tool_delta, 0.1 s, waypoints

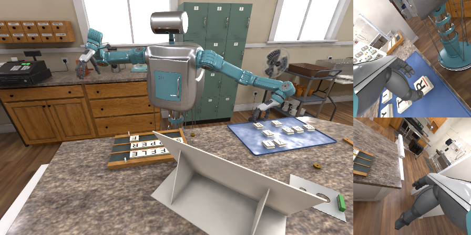R -498 228 941, 0 100 0, -42 0 -91, 96, tips 15 -12 123, 21 106 124, 4 106 125. L 503 488 860, -2 100 0, 98 2 22, 51, tips 15 -14 124, 21 -80 126, 4 -80 125. Base. Camera 542, 0 48 88, 100 1 0

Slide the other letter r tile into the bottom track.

R500500499500500500500 L500501523500500500499t500500500i500500500m500500500 B500501500
